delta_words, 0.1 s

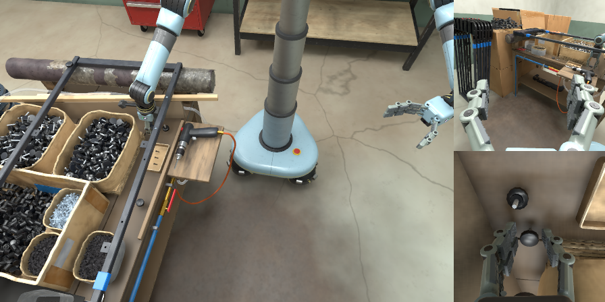R -363 917 709, -15 98 10, -15 8 -99, 38. L 447 669 479, -91 7 -41, -42 -4 91, 104. Camera 938, -5 84 54, 100 6 0

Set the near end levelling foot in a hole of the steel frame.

R right 1 down 2 tipaway 0 L right 0
